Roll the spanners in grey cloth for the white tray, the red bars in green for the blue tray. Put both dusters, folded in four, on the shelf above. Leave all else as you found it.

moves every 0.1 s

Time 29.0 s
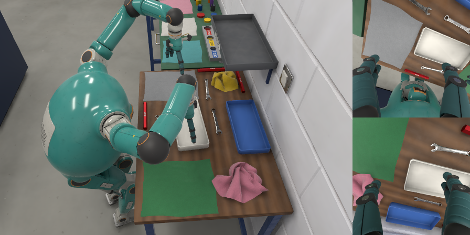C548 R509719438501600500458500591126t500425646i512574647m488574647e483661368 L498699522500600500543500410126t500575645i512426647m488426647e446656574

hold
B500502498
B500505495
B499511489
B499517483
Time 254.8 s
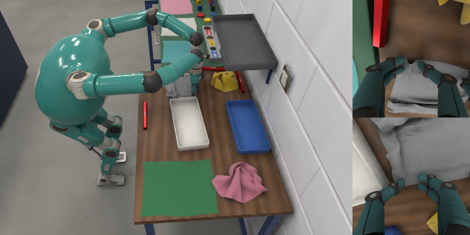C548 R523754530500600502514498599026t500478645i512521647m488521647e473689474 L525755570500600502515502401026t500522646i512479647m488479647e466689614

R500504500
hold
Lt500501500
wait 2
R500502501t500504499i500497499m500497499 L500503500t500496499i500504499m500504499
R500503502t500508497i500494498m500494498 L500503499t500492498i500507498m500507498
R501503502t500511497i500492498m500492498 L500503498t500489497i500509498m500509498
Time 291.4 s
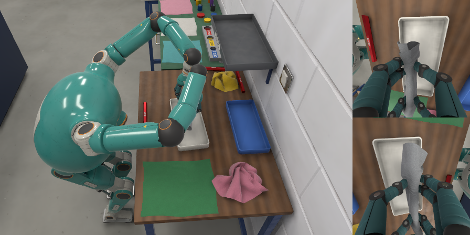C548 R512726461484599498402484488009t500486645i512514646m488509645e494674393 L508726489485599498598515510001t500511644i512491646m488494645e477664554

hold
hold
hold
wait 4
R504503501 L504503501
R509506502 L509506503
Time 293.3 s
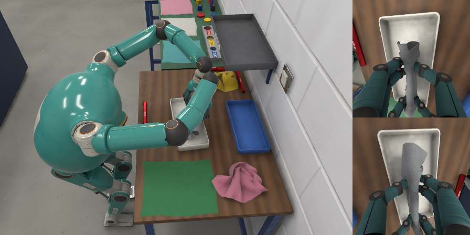C548 R521739464477597496403477490009t500486645i512514646m488509645e499683400 L517739492477597496597523508001t500511644i512491646m488494645e483673552

R494510499499500504500e501502502 L494510500499500505500
R494509499499500505500 L494510500500500505500
R494509499499500507500 L494509500499500506500
R494509499499500508500 L494509500499500508500
R494507500499500508500 L494508500499500509500
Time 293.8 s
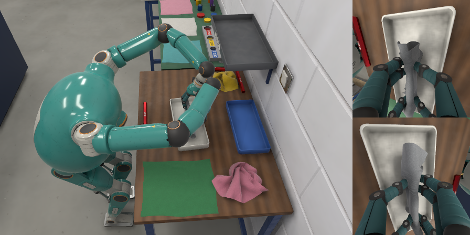C548 R518743463467594495406467491009t500486644i512514646m488509645e500687402 L514744492468594495594533508001t500511644i512491646m488494645e485678551

R494507499499500509500 L493507500499500509500
R493508499499500509500 L493507500498500509500
R493508500499500508500 L493508500498500509500
R493507500499500508500 L493507500499500508500
R494505499499500507500 L494505500499500507500
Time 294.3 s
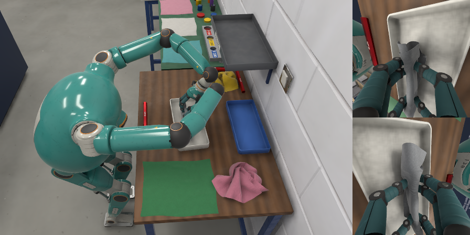C548 R514748463453588493412452492009t500486644i512514646m488509645e501692404 L509748492453588493588548507001t500511644i512491646m488494645e487683550

R494504499499500507500 L494504500499500507500
R495505500499500507500 L494505500499501506500
R495505499499500506500 L494505500499500506500
R494504499499500506500 L495504500499500506500
R494504499499500506500 L494505500499500506500
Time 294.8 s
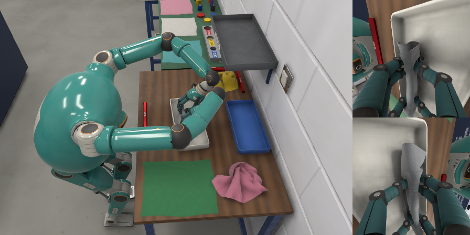C548 R510750463441581492420441493008t500486644i512514646m488509645e501697406 L506750491442581491581559505001t500511644i512491646m488495645e488688549

R495504500499500506500 L494505500499500506500
R497503500 Li500510496
Rt500512495
hold
hold
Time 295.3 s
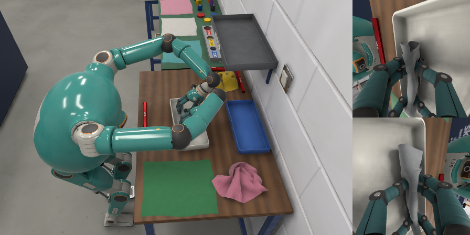C548 R509751463438578492422438493007t500487644i512514646m488509645e502699408 L505751491438578491578562505000t500511644i512492646m488495645e489690548

hold
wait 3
R501502500501501496500e499493494 L503503501503502496500
R502501501503502491500t500507497i500493498m500496498 L507504501505503491500t500493497i500506498m500503499
R503501500503501488500t500499500i500499500m500503500 L506503501504503488500t500502500i500497500m500494501
R503501500502500488500t500493501i500504500m500509501 L504502501502501488500t500506502i500493501m500490502
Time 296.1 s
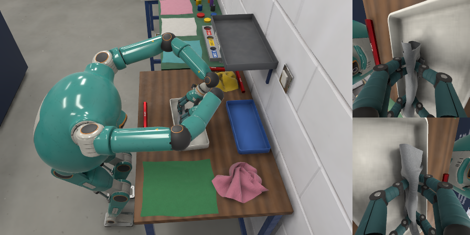C548 R509751463447584495416446493008t500487644i512515646m488510645e501695404 L507752491446584496584554505002t500511644i512490646m488493645e489687548

R503500500502500489500t500490502i500506500m500512501 L503501501501500489500t500512502i500488501m500485502e494487508
R502499501502500491500m500508501 L502499500501500490500t500508502i500493500m500491501
R502498500501500491500t500493501i500506501m500507501 L502498500501500490500t500509500i500491500m500491500
R502498500501500491500i500504500 L502499500500500491500t500504500i500497500m500497500
R502499501501500492500t500496500i500505500m500505500 L502499500500500492500t500506500i500494500m500494500
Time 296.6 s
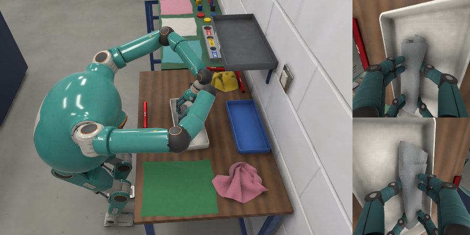C548 R511751463463593497407463492028t500476646i512522647m488522647e500691399 L508752492463593497593537506028t500523645i512478647m488479647e486681551

R502500500501500493500m500504500 L502499500500500493500t500503500
R503500500501500494500t500495500i500505500m500506500 L503499500500500494500t500505500i500494500m500493500
R503500500500500495500t500497500m500504500e498493497 L503500500501500495500t500503500m500496500
R503500501500500496500t500495500i500505500m500506500 L503500500501500496500t500505500i500495500m500494500
R502500500500500497500m500503500 L502500500500500497500m500497500
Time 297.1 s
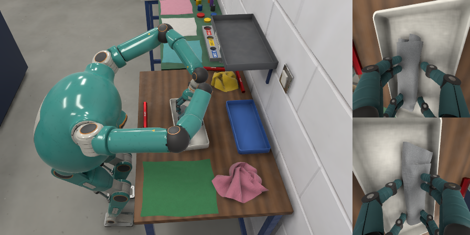C548 R513751464473596497404473491039t500471646i512527647m488528647e499688397 L510751492473596498596527506039t500529646i512472647m488473647e484678553

R502500500500500498500t500496500i500504500m500504500 L502501501500500498500t500504500i500496500m500496500
R501499500500500498500 L502500500500500498500
hold
R500500500
hold
hold
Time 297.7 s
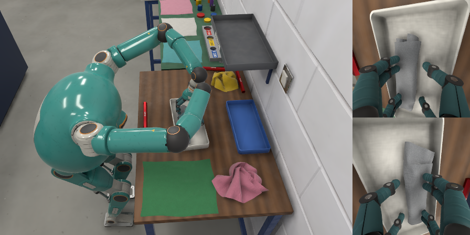C548 R514751464476597497403476491047t500467646i512532647m488532647e499688396 L511752492476597498597524506048t500533646i512468647m488468647e484678553

R500497500 L500497500
R500494500 L500494500
R500492500 L500492500
R500492500 L499492500
R500492500 L500492500
